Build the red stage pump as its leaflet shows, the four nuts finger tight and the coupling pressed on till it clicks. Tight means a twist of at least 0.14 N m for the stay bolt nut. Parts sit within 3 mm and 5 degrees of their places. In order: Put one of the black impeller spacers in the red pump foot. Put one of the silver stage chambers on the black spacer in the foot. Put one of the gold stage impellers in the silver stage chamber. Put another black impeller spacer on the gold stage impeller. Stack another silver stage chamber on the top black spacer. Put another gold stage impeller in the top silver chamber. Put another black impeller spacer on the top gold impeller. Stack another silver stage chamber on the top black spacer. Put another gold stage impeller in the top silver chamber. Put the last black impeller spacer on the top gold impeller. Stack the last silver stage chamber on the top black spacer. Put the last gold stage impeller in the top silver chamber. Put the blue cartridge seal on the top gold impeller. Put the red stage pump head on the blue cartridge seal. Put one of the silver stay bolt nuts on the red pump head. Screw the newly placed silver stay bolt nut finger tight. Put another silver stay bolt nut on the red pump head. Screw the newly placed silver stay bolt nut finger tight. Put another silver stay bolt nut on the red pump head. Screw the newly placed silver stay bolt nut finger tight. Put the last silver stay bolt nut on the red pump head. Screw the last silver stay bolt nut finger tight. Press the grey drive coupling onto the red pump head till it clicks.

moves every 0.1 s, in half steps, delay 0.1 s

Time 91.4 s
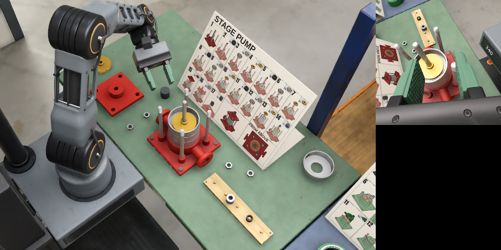C558 R484752438531550419407501464048e444677413

R434456528565564508500
R434454531565564499500
R438452532564564492500
R441450533563564485500
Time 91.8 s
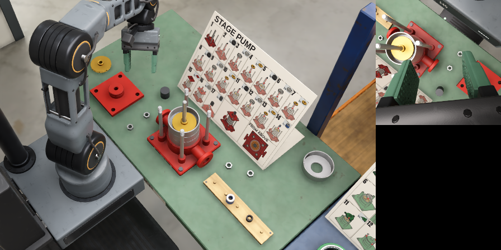C558 R469742444495585447401502512060e438672397

R445452531560562480500
R454460526547552478500
R467468520534540481500
R484482512519522489500
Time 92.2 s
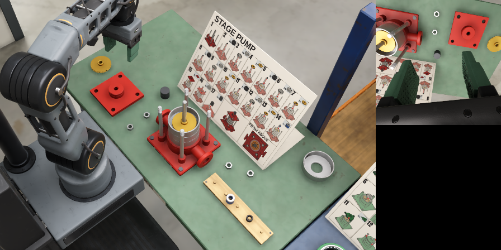C558 R457732450496599491415501553060e429672376

hold
R501500502501502502500
hold
hold
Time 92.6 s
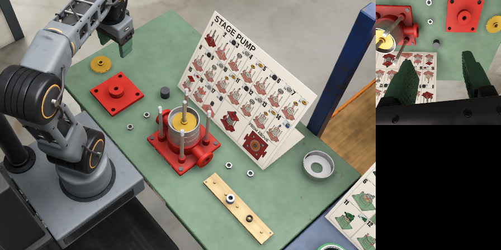C558 R455730452500600499421500561060e428673371

hold
B494500505
B484500514
B473499526
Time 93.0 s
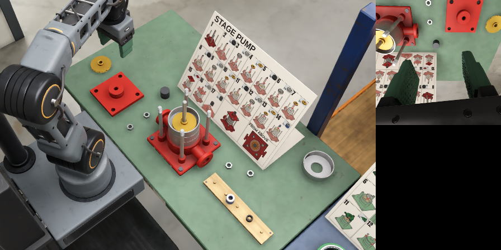C558 R455730452499600499421500561060e427673371

B463499538
R497500500 B454498545
B447497551
B440496557
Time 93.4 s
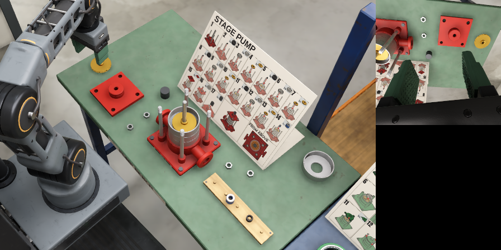C558 R436730444499600499416500554060e416673361

B436496558
B434496558
B435496558
B437496556
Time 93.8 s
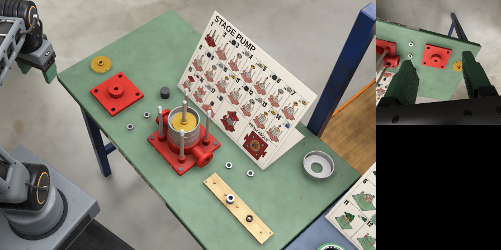C558 R405730426500600499408500538060e400673341

B440496552
B446497546
B454497538
B464498530
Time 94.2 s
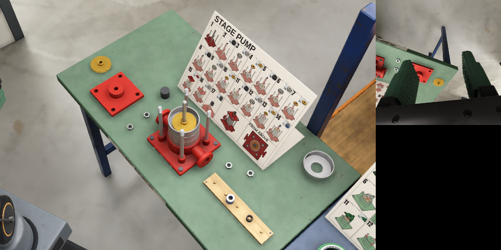C558 R378730404500600499403500523060e387673320

B474498520
B485499510
R504500502 B495499500
B501499490
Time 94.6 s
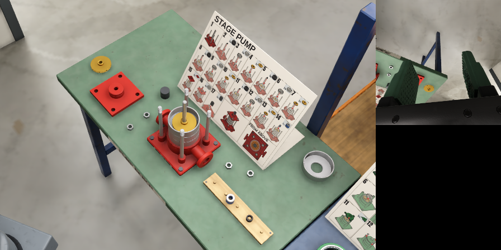C558 R367730393500600500401500516060e382673310

B505499480
R499500498 B507499469
B508499458
R501500502 B510499448
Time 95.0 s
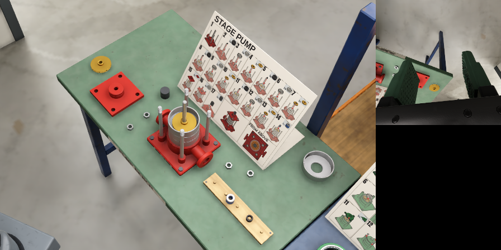C558 R373730395500600499402500522060e383673310

B511498439
B513498432
R502500499 B513498429
B513498428
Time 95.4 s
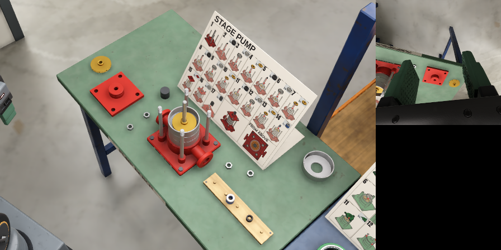C558 R391730398500600499408500540060e385673313

B514498426
B514498426
B512498431
B511498437
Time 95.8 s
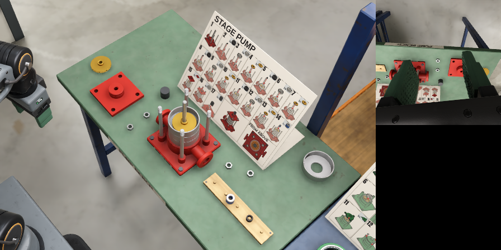C558 R414730397499600499420500560060e388673316

B510498443
B509498452
B506499462
B504499474
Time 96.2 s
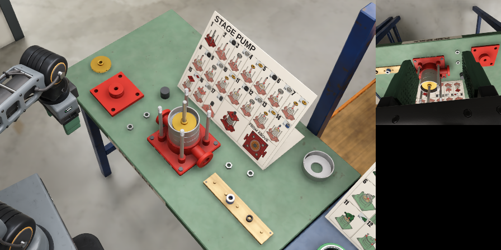C558 R431730393499600500431500573060e391673318

R497500500 B502499484
R498500501 B503499493
B512499497
B526499499
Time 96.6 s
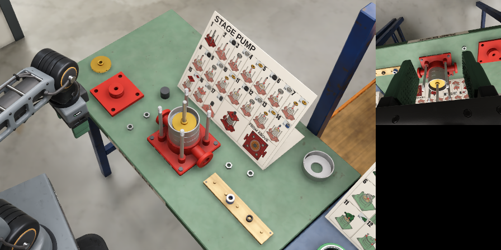C558 R435730391499600500435500576060e392673319

B539499506
B549500512
B556501512
B559501511
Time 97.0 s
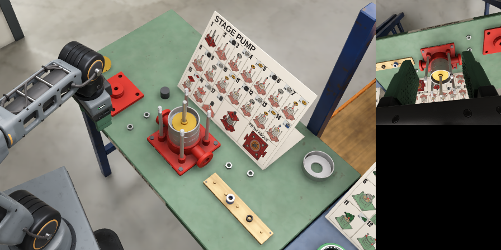C558 R450730398500600500437500577060e406673326

B557501508
B552501508
B544501507
B533502506
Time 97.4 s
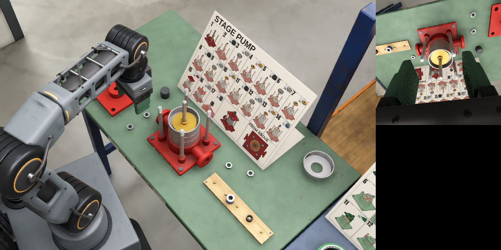C558 R472730410499600500436500577060e427673337

B519502505
hold
hold
hold
